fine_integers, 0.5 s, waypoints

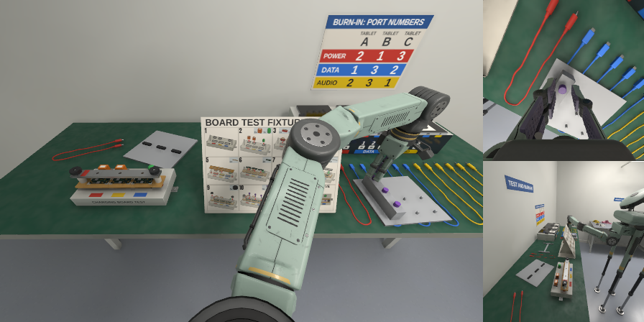R 705 -461 79, 0 1 -100, 59 -81 -1, 28. Base. Head 0 41. Camera 240 0 536, 75 0 -66, 0 -100 0
70487,-46112,7913,-29804,-9679,-106,2812,0,0,0,10,7198

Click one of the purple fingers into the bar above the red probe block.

70334,-45947,6828,-29802,-9676,-91,2813,-5,-7,1,15,7198
